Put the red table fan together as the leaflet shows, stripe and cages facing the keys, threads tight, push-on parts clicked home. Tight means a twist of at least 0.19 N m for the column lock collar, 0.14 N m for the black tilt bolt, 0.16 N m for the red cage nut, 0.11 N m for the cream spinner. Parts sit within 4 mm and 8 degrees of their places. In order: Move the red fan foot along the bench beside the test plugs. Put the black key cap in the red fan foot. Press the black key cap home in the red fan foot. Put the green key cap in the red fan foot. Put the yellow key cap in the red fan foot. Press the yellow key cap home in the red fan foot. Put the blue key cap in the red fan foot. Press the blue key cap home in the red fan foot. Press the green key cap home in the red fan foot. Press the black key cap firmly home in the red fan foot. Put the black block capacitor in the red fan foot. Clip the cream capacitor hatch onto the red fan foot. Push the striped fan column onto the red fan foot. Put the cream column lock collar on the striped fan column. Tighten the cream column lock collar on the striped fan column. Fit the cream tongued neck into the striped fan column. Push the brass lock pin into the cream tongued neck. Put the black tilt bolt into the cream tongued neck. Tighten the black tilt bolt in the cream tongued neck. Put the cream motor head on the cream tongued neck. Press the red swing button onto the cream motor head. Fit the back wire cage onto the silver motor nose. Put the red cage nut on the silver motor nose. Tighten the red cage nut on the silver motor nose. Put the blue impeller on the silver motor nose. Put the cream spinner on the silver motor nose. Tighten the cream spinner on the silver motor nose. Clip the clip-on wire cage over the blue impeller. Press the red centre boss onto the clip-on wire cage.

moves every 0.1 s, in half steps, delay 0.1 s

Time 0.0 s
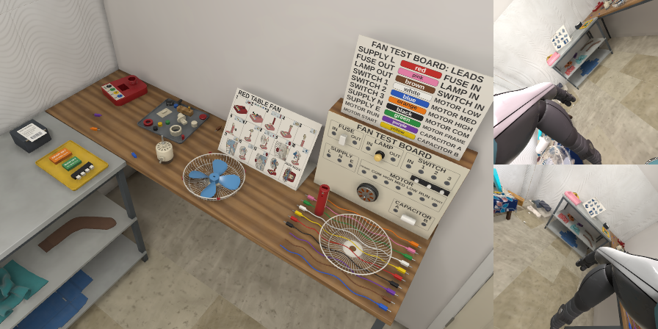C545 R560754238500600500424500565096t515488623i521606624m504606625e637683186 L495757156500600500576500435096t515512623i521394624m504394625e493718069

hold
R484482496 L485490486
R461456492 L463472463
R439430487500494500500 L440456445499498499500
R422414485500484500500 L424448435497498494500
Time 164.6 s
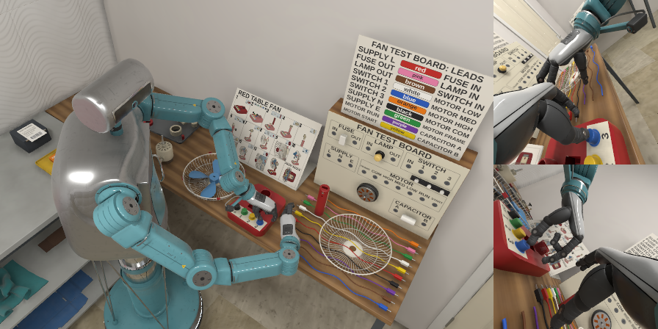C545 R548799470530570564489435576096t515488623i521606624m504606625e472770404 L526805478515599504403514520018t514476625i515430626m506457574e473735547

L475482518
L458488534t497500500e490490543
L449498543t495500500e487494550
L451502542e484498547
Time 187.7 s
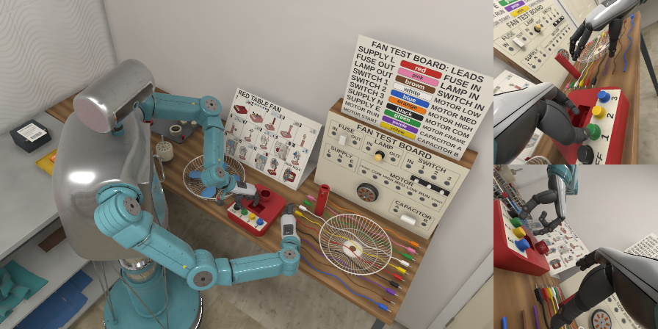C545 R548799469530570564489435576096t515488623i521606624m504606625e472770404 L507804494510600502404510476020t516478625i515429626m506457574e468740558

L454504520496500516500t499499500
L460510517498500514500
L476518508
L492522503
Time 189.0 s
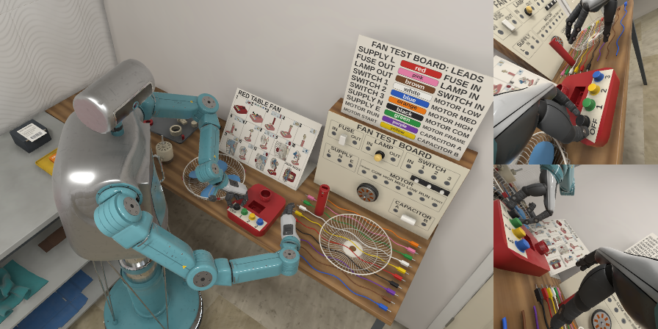C545 R548799469530570564489435576096t515488623i521606624m504606625e472770404 L498808498500600500403500475011t515472625i515435626m506457574e465742562

Lt500495500i500507500
Lt500499499i500504499
Lt500494498i501508497m500500499
Lt501487496i502513495m500500497
Lt502483495i503516494
Lm500500497
Lm500500497
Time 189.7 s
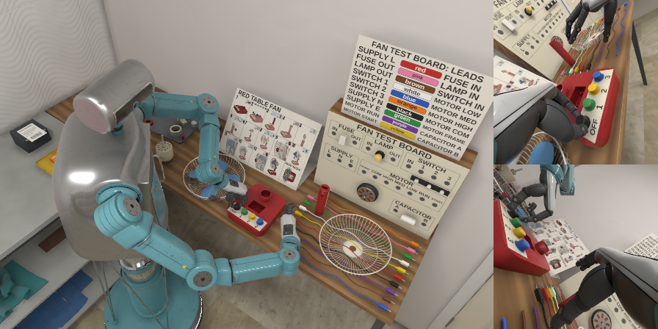C545 R548799470530570564489435576096t515488623i521606624m504606625e472770404 L498809498500600500403500475007t515470624i516439625m506456571e465742562

Lm500500497
Lm500500497
hold
L500496500m500500497
L500490500
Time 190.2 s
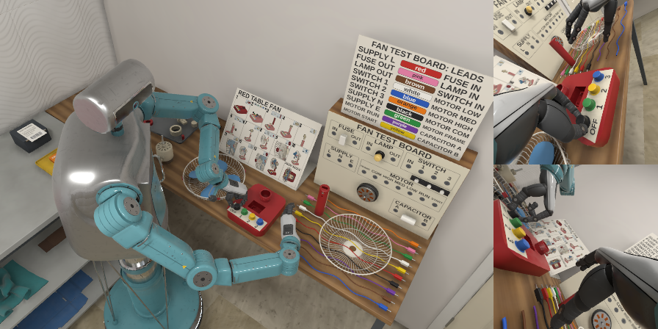C545 R548799470530570564489435576096t515488623i521606624m504606625e472770404 L498808498500600500403500475007t515470624i516439625m506456567e465742562

L500486500m500500497
L500482500
L500484500
L500484500m500499498
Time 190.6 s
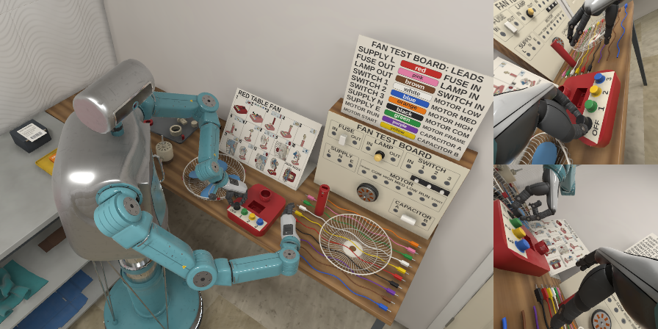C545 R548799469530570564489435576096t515488623i521606624m504606625e472770404 L498805498500600499403500475007t515470624i516439625m506456564e465741563

L500488500
L500494500
L500498500
hold
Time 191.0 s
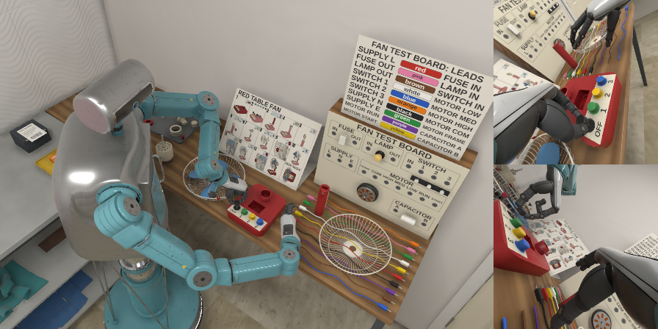C545 R548799469530570564489435576096t515488623i521606624m504606625e472770404 L498803498500600500403500475008t515470624i516439625m506455563e465740563

hold
L499510501500500497500
L499520501498500496500e497506500
L499522501
L499518501
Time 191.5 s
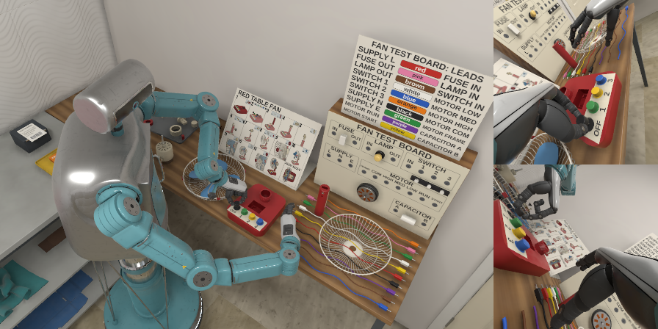C545 R548799469530570564489435576096t515488623i521606624m504606625e472770404 L498806498502600499403502475008t515470624i516439625m506455563e465741563

L500510500
hold
hold
hold
